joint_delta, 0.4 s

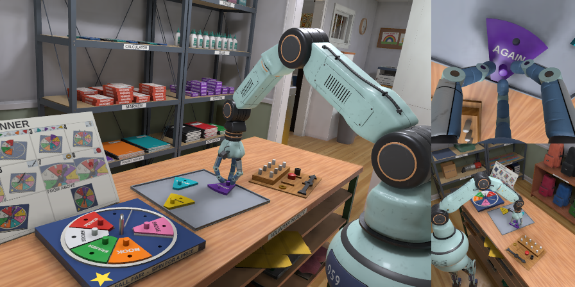R joints 69 51 83 8 44 -10, 197 -549 35, 0 0 -100, 44 -90 0, 25, tips 0 -21 146, 18 10 147, -18 10 146. Torso joints 306. Base. Camera 570 582 502, -26 -93 -27, -97 24 10

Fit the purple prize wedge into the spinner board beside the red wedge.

R499507499501494499486t500507500i493496500m507497500
